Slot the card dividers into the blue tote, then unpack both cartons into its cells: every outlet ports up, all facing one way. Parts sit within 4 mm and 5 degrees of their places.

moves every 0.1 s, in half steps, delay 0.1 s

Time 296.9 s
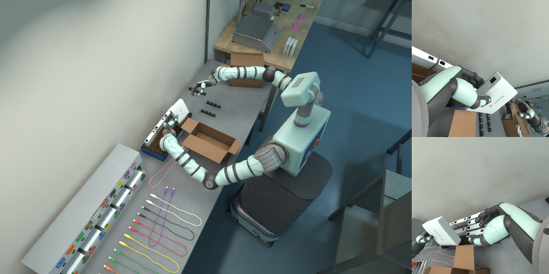C555 R499781530456533417426538555028t513519605i520560606m505559605e609763556 L468783487554495584574455450018t513477604i520446605m506446606e521803398

R572514570530482498500 L480478482473508522500
R573514572530482496500e546498529 L480478484473508524500
R572514572530480496500e545494525 L481480485473508524500
R572514572530480498500 L481484485473508524500
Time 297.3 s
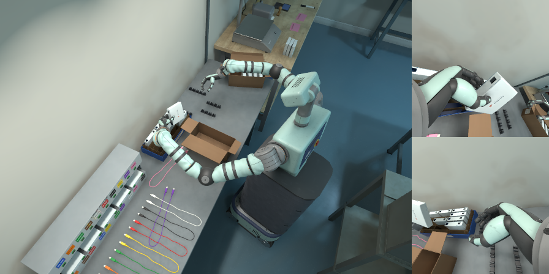C555 R514786546467552421419527552028t513519605i520560606m505559605e621764564 L463781483558521579578458454018t513477604i520446605m506446606e515791398

R572514572530482498500 L480488484475508524500
R572514570530484498500 L480488484475510524500
R570516569530482498500 L481490485473510522500
R570516569530482496500 L483492485473508522500
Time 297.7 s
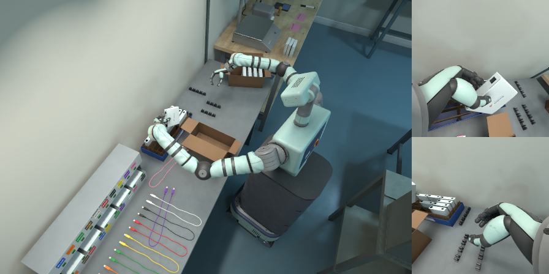C555 R529790562478570432413517546028t513519605i520560606m505559605e632764569 L458780480557546568582463456018t513477604i520446605m506446606e511781401

R572514570530482496500 L483492485473508524500t503485496m499508497
R572514570530482498500 L481492485473508524500
R571516567530482498500 L482492483473508524500
R569516567530484498500 L483494485473508524500
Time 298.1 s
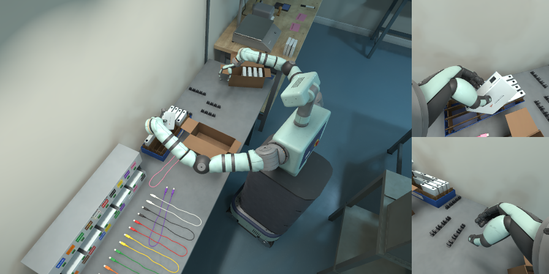C555 R543794577486582445408510538028t513519605i520560606m505559605e642764572 L454780476552565555585468457018t513477604i520446605m506447605e508772404

R570516569530484498500 L483498485475508524500
R572516570532482496500 L483500485475508524500
R571516567532482496500e532496503 L483502485473508524500
R571516567530484498500 L483504485473508522500
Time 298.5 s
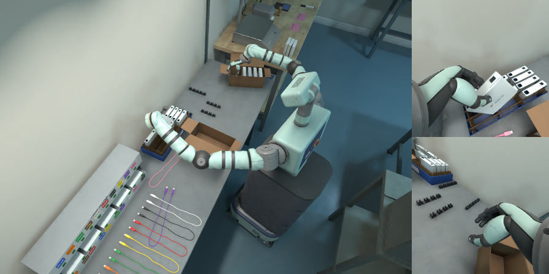C555 R560799595494594467403503525028t513519605i520560606m505559605e651765574 L449781472540585534587475458018t514477604i520446605m506447605e508767407

R571516567530484498500 L483506485473508522500
R569518565530482496500 L485506486475510524500t501485496m499507497
R565516559528484497500 L487506488477508523500
R556512551523488498500 L487506488479506517500
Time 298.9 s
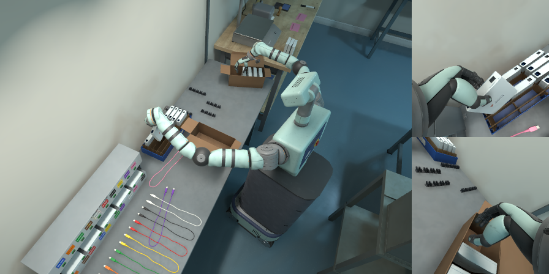C555 R575804611499599488401500513028t513519605i520560606m505559605e659765574 L444783468527595513588482456018t514477604i520446605m505447605e507764410

R540508536517490498500 L492502490484504512500
R525504521511494499500 L496500493492504508500
R512500510506498500500 L499500496496502505500
hold
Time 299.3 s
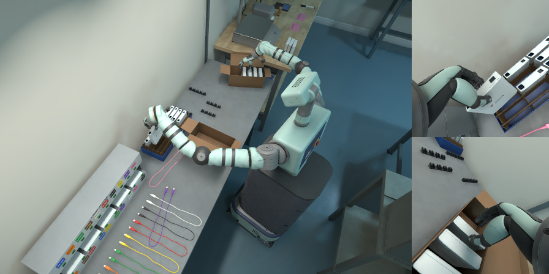C555 R582806618500600499400500507028t513519605i520560606m505559605e663766574 L442784467519598503588484455018t514477605i520446605m505447605e507764411

Lt500485495
hold
R502496499
hold
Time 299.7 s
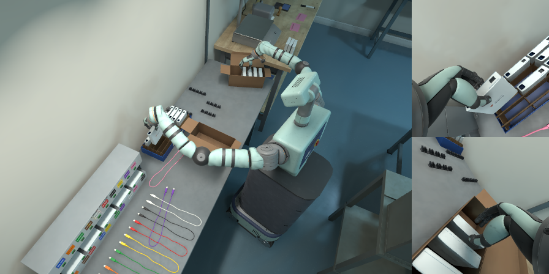C555 R583806619500600500400500507028t513519605i520560606m505559605e663766574 L442784467518598503588485455018t513477604i520446605m505447605e507764411

hold
hold
R499498496 L501496496
hold
L503498497
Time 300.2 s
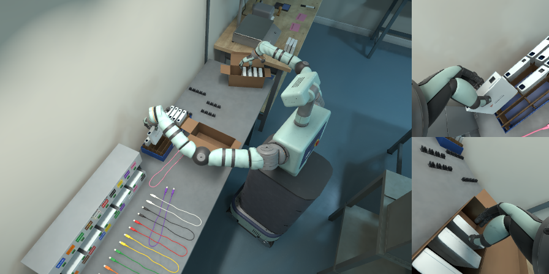C555 R582806619500600500400500507028t513519605i520560606m505559605e663766574 L441784466519598503588485455018t513477604i520446605m505447605e507764411

R501496496 L503498497
hold
hold
R500510500 L501502498501504498500
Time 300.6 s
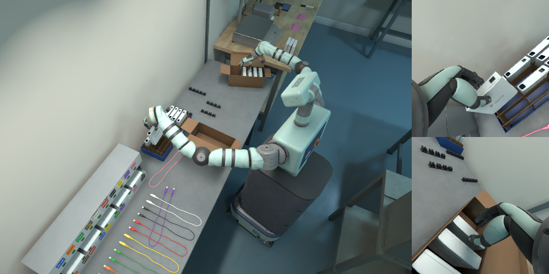C555 R582806618500600500400500507028t513519605i520560606m505559605e663766574 L441785466518598503588485455018t513477604i520446605m505447605e507764411

R500522500501498498500 L501510498503506497500
R501526498 L502518499
R499524498501500498500t500503500i500496500m500498500 L504524499
R499518498499500496500t500505500i500494500m500496500 L506528500
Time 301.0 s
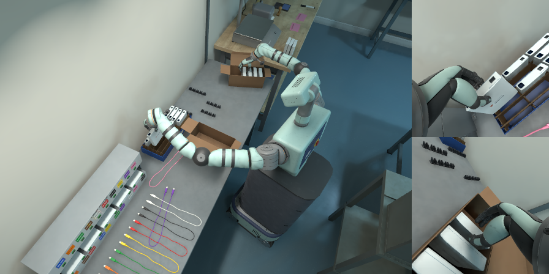C555 R582811619501600500400501506028t513519605i520560606m505559605e662768574 L441788466520598503587484453018t513477604i520446605m505447605e508765411

R498514499499500496500t500505500i500494500m500496500 L509530498
R499508498t500505500i500493500m500496500 L507526498
R501500498501500498500t500499500i500498500m500496501 L504520499
Ri500499499m500495500 L498516499
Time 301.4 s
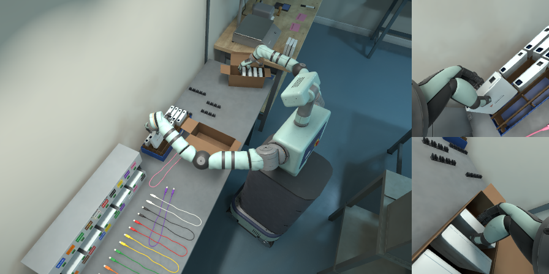C555 R581814619503600499400503506020t513522605i520555606m505556605e660770574 L442794466520598503587484453018t513477604i520446605m505447605e508769409

Rt500502499i500498499m500499500 L493514496
Rt501510498i499494499m500499499 L498510491502500507500
Rt501516496i499492498m500497498 L511508491505498514500
Rt501519495i498490497m500494497 L520508495502498517500
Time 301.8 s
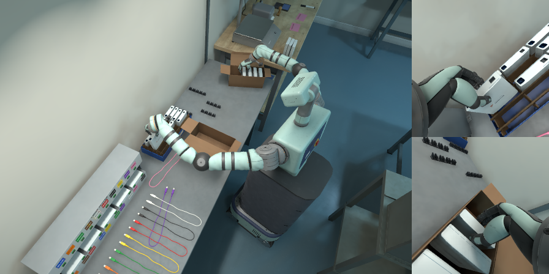C555 R581814619504600499400504506019t513522605i520553606m505554605e659770574 L441798466517599504587487453018t513477604i520446605m505447605e508772408

Rt501517495 L522508502495500517500
L517504505494500513500
R501498498
Ri499490497
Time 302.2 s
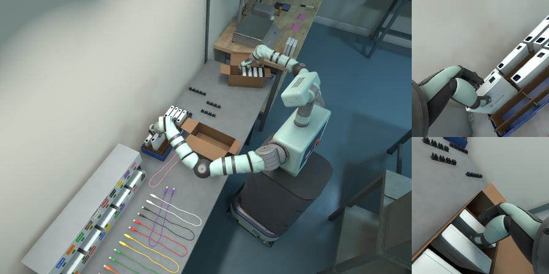C555 R581814619504600499400504506018t512523604i520553606m506554605e659770574 L444800466506600502588496454018t513477604i520446605m505447605e509776401

hold
hold
R502484499 L504506499
R502468499 L504518499499500502500
